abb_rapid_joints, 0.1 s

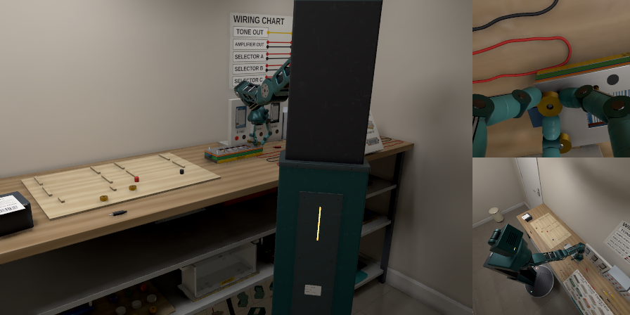R joints -35 49 42 -36 -110 -66, 532 238 59, 0 0 -100, -6 100 0, 21, tips 0 -20 152, 15 9 151, -16 9 151. Torso joints 743. Base. Camera -1162 88 503, 95 14 -29, 15 -99 2
MoveAbsJ [-34.6,49.1,41.8,-36.1,-110.3,-65.6], vmax, fine, tool0;
g_MoveTo 20.7;
Set_thumb [0.0,-20.1,151.7];
Set_index [15.4,8.9,151.3];
Set_middle [-15.7,9.0,151.1];
Set_torso [742.8];
Set_base [0.0,0.0,0.0];

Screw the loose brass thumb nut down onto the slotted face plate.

MoveAbsJ [-35.6,41.5,57.6,-40.7,-103.2,-88.6], vmax, fine, tool0;
g_MoveTo 23.1;
Set_thumb [0.0,-22.0,151.6];
Set_index [16.2,9.8,151.3];
Set_middle [-17.1,10.0,151.1];
Set_base [-0.1,0.0,0.0];
